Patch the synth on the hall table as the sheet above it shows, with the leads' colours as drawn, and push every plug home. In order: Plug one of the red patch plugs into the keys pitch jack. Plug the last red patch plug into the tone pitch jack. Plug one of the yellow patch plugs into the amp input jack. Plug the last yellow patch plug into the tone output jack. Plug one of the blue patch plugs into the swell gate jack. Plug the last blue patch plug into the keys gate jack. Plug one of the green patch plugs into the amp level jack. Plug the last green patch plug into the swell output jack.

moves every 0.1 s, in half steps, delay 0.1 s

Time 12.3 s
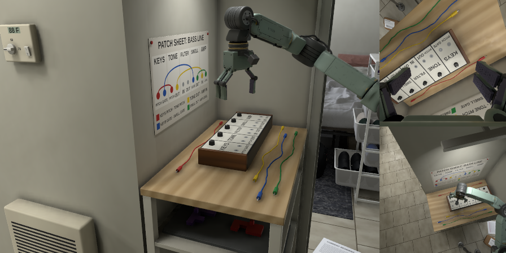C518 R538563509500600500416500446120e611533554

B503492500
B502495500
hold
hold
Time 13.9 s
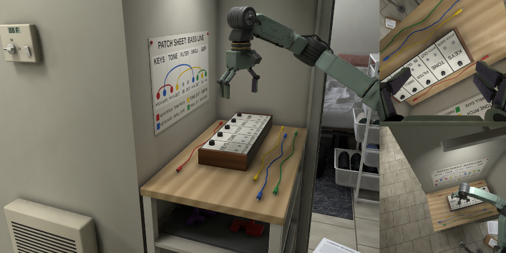C518 R541563513500600500416500446120e613533558

E559483
hold
hold
hold
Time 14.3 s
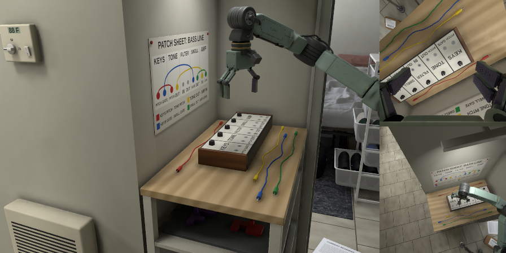C518 R541563513500600500416500446120e613533558

hold
hold
hold
R489488466482506498460
R480474428460512496460
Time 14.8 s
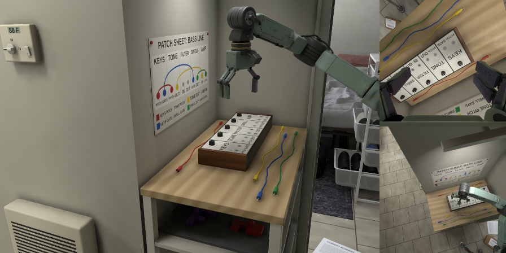C518 R541563513500600499415500447120e613533558

R473456393440516489460
R475440377430518485460
R482422372424514476460
R492414381423508473460
